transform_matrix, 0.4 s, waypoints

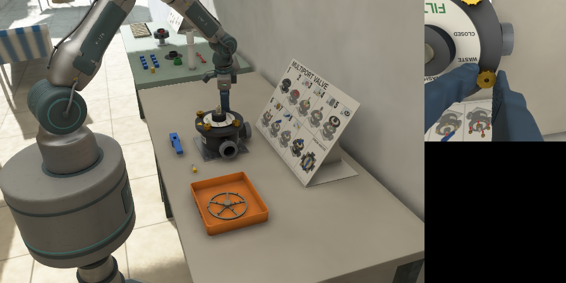R 542 298 129, 3 15 -99, 19 97 15, 25. Base. Camera 311 -936 749, 12 84 -53, 98 -17 -5
matrix: -0.982 0.188 0.029 0.542 0.190 0.971 0.148 0.298 -0.001 0.151 -0.988 0.129; gripper: 0.025
base: 0.000 0.000 0.000

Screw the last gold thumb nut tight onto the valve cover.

matrix: -0.822 0.562 0.088 0.546 0.569 0.812 0.127 0.297 0.000 0.154 -0.988 0.128; gripper: 0.000
base: 0.000 0.000 -0.001
